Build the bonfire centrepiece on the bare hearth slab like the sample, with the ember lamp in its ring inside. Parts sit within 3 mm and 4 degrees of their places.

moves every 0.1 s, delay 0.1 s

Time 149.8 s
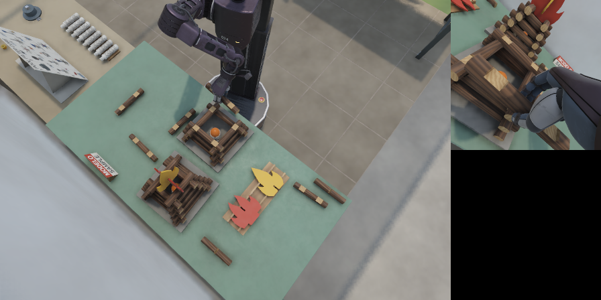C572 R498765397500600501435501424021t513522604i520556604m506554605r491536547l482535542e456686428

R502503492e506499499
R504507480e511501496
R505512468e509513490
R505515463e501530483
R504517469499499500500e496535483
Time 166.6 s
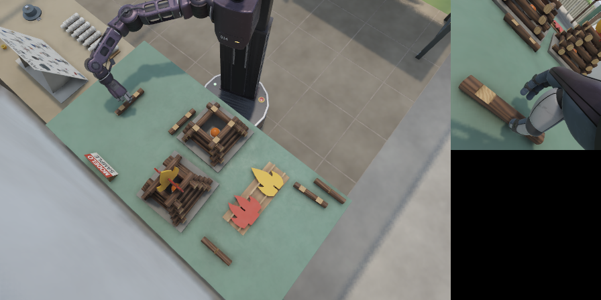C572 R380791413499600500577501436040t512513604i520566605m505566605r492534555l482533550e399734478

hold
hold
R502511501t500503500i500499500m500499500
R503523502500500499500t501510499i500495499m500496499r500500499l500500499
R503528502t500504500i500498500m500498500r500501500l501500500
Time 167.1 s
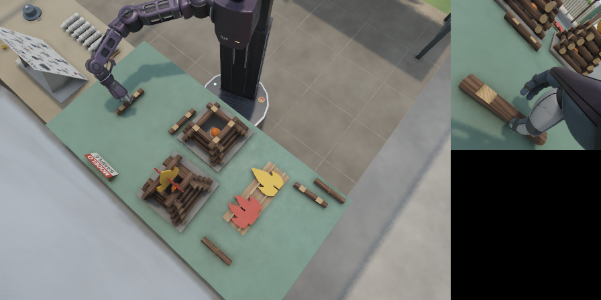C572 R381795413500600500577500436036t513516604i520564605m505565605r492534555l482533549e399736477

R502525501t501510498i500495499m500495499r500500498l500500499
R501517501t500502501i500496501m500496501r500500501l500500501
R501508500
Rt499495501i500496500m500496500r500500501
Ri500494500m500495500
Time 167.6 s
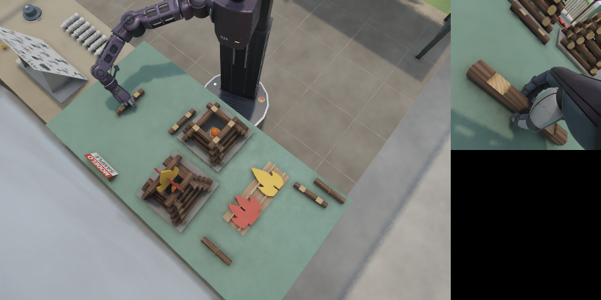C572 R381803413500600500577500436026t513520605i520559606m505559605r492534556l482533550e400740475

Ri500494500m500495500
Rt500499500i500495500m500495500
Ri500494500m500495500
Ri500499500m500495500
Rt500506499i500497499m500499499
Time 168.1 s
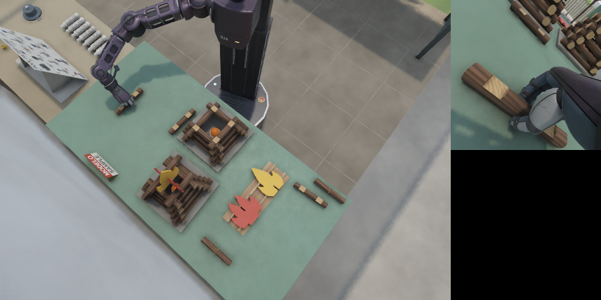C572 R381803413500600500577500436024t512516605i520552606m505553606r492534556l482533550e400740475

Rt501516497i499494498m500496498r500500498l501500498
Rt502524494i499490496m499492496
R502494501t502524493i498489496m499490495r500500497
R502484500t503524493i498487495m499488495l500500498
R509474497r500500498
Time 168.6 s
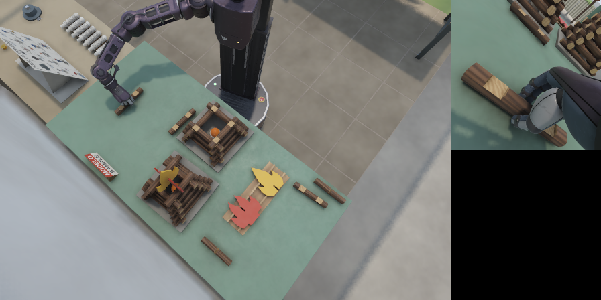C572 R381801413500600500576500436021t512519604i520552605m505553605r492534553l482533548e400739475

R523470492r500500498l500500498
R539469487r500500498l501501498e496482516
R551470483e497484511
R557472481r500500498l500501498e498485504
R559474480
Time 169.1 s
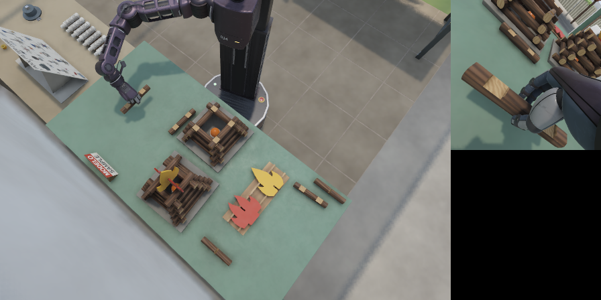C572 R400786407500600500577500436021t512519605i520552605m505552605r492534550l482534545e398731482

R560475479
R560475479r500501498l500501499
R560475479
R560475479e505487477
R560475479e507485473
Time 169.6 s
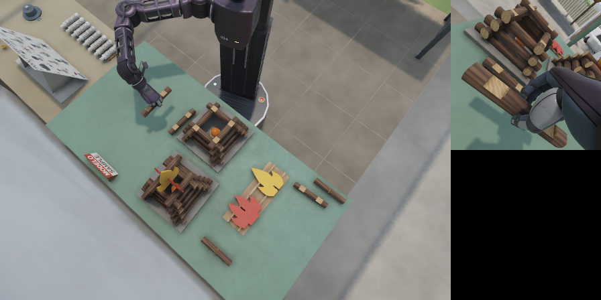C572 R426775397500600500577500436020t513519605i520552605m505552605r492535548l482535543e399727476

R560475479e510484468
R559475479r500501499l500500499e513484466
R559474480e516483464
R561477480e520482462
R561480479e525482459
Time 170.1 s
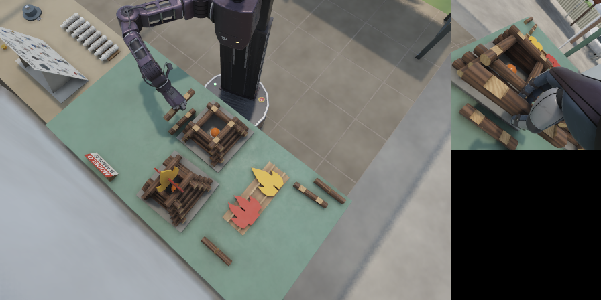C572 R455763387500600501577500436020t513519605i520551605m505552605r492535547l482535543e405719460

R557491480
R549506483499501500500
R535520488
R519526494
R507522499
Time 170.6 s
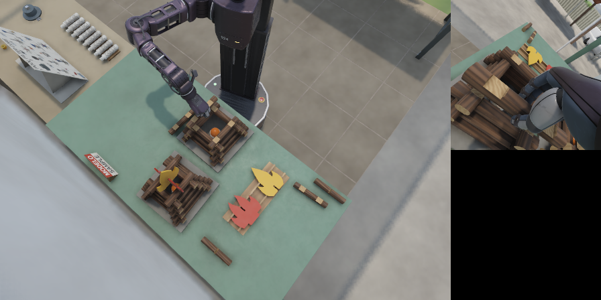C572 R479764378500600500576500435020t513519605i520551605m505552605r492535547l482535542e416714443

R502511501
hold
hold
R503503498500501501500
R504506496
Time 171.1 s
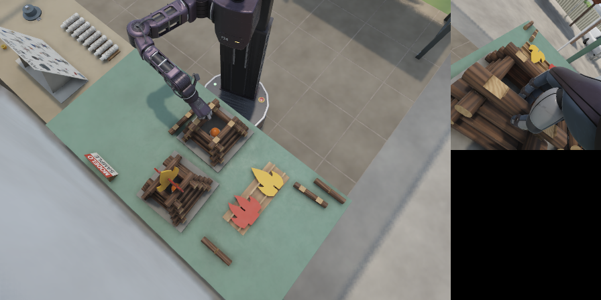C572 R480769378500600500576500435020t513519605i520551605m505552605r492535547l482535542e417717441

R504508497501501501500
R503508499
R501508500
R501507501e500500500
R501505501
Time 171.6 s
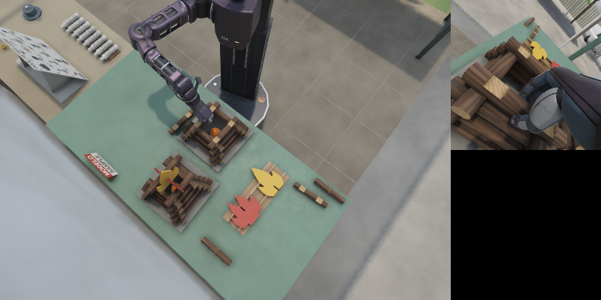C572 R480773377499600501575501434020t513519605i520551605m505552605r492535547l482535542e418719439

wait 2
R501500500t502519495i498491497m500492497
R501499500t500507499i499497499m500497499
Rt500499500i500501500m500501500
Rt500497500i500503500m500503500
Rt500495500i500505500m500505500
Rt500491500i500514500m500514500r500500503l500499503
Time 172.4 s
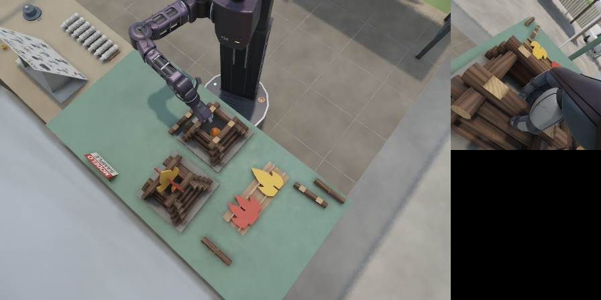C572 R480773377499600501575501434026t512516605i520554605m505554605r492535547l482535542e419718439

Rt500495500i500512500m500511500r500499503
Rt500499500i500508500r500499506l501498505
Rt500503500i500502500r500500504l500499502
R501496501r500500503l501498503
R501485501r500500502
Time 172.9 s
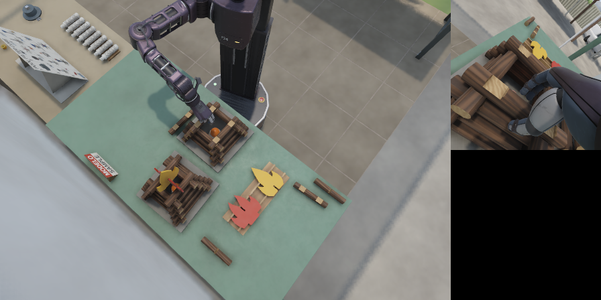C572 R480773377499600501575501434042t512511605i520566605m505566605r492534552l482533547e418718439

R498474502
R485471505r500500502l500500501
R469477510
R452488515500501500500r500499501e475502533
R443502518l500501501e473507539
